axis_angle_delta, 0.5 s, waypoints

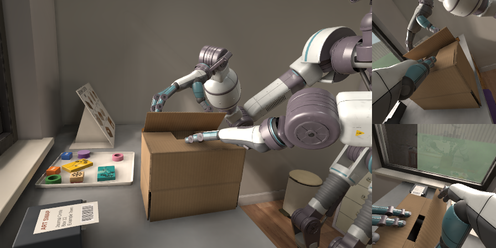R 763 -59 1025, 5 40 -91, 100 -2 4, 119, tips 20 -35 139, 30 150 140, 6 151 141. L 721 139 926, 12 -24 -96, -41 87 -27, 35, tips 73 -128 92, 37 -177 120, 6 -190 126. Base. Camera 998 587 1177, -33 -91 -25, -94 32 7

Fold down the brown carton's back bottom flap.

right position: 0.2 2.5 -4.6; rotation: -1.00 0.02 -0.04 3.3; thumb: 0.3 0.1 0.0; index: 0.1 0.0 0.0; middle: 0.0 0.0 0.0
left position: -0.1 0.3 0.2; rotation: 0.85 0.52 -0.12 4.1; gripper: 1.9; thumb: 0.0 0.0 0.0; index: 0.1 0.0 -0.1; middle: 0.1 1.1 1.1
base: 0.0 0.0 0.0
